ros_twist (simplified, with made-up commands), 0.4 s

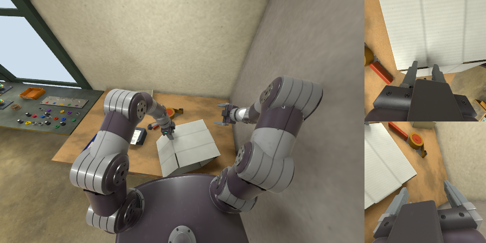R 469 -292 288, 65 33 -68, 76 -29 59, 94. L 425 3 182, -3 -21 -98, -99 14 0, 40. Base. Camera 16 -11 862, 60 -8 -80, -13 -99 0

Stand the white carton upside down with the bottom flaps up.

right_twist: {linear: {x: -0.006, y: -0.005, z: -0.042}, angular: {x: -0.59, y: 0.00, z: 0.89}}
right_gripper: {position: 0.094}
left_twist: {linear: {x: -0.040, y: 0.061, z: 0.002}, angular: {x: 0.19, y: -0.34, z: -0.13}}
left_gripper: {position: 0.040}
cmd_vel: {linear: {x: 0.000, y: 0.000}, angular: {z: 0.000}}
